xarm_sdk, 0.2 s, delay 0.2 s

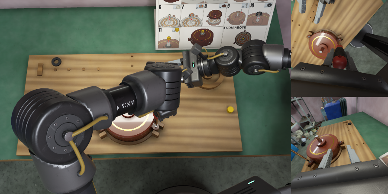R 564 -13 139, 23 89 -39, 97 -26 0, 46. L 422 53 232, 0 0 -100, -99 -15 0, 33. Base. Camera 143 167 1088, 35 -10 -93, -27 -96 0
right.set_servo_cartesian([564.2, -13.1, 139.2, -179.9, -66.9, 75.2])
right.set_gripper_position(357)
left.set_servo_cartesian([422.1, 52.7, 232.1, 179.8, 0.3, -81.5])
left.set_gripper_position(253)
base.move(0.0, 0.0, 0.0)

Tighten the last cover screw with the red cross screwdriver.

right.set_servo_cartesian([563.9, -13.3, 139.2, -179.9, -66.8, 75.0])
left.set_servo_cartesian([422.1, 51.9, 231.5, 179.8, 0.3, -26.0])
left.set_gripper_position(2)
base.move(0.2, 0.0, 0.0)
